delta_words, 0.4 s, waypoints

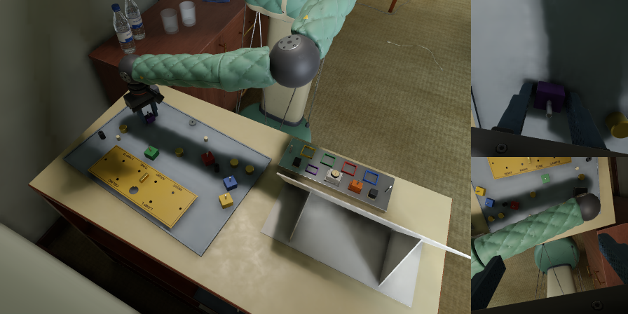R -223 296 665, 0 100 0, -85 0 53, 110. L -306 809 748, 0 100 0, -73 0 -68, 41. Camera 1660, 1 82 58, 100 -1 0

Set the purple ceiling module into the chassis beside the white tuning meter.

R right 0 L up 5 close 40
